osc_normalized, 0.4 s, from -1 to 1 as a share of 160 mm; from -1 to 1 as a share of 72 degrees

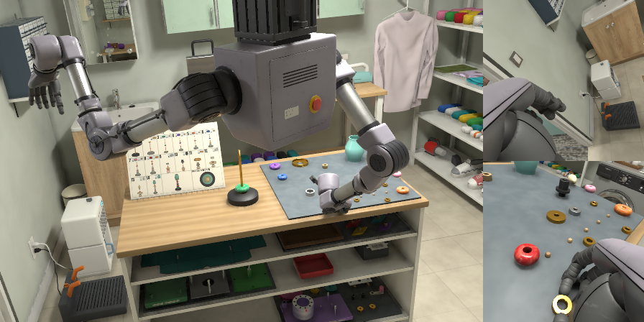R 110 -358 7, 37 1 -93, -11 -99 -5, 10, tips 15 27 108, 22 61 109, 5 43 74, -11 40 66, -27 38 59. L 593 425 535, 0 0 -100, -100 0 0, 96, tips 15 12 123, 26 -105 124, 5 -106 125, -16 -106 122, -40 -102 103. Base. Camera -851 791 901, 73 -55 -41, -63 -77 -8

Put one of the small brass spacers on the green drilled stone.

[0.007, 0.003, 0.131, 0.000, 0.000, 0.007, 1.00, 0.005, 0.011, -0.004, 0.000, -0.008, 0.001, 0.000, 0.000, -0.014, 0.000, 0.000, -0.014, 0.000, 0.000, -0.008, 0.000, 0.000, 0.000, 0.000, 0.000, 0.000, -1.00, 0.000, 0.000, 0.000, 0.000, 0.000, 0.000, 0.000, 0.000, 0.000, 0.000, 0.000, 0.000, 0.000, 0.000, 0.000, 0.000, 0.000, 0.000]
